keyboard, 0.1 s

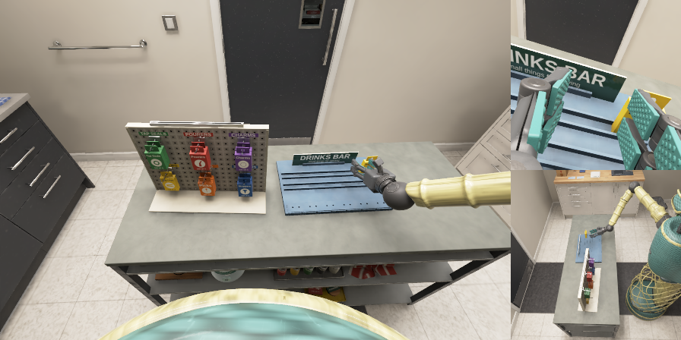R 423 648 635, -5 38 92, 100 0 6, 56. Base. Camera 795, 0 73 69, 100 0 0

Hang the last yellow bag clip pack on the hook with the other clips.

> d21 f4 w9
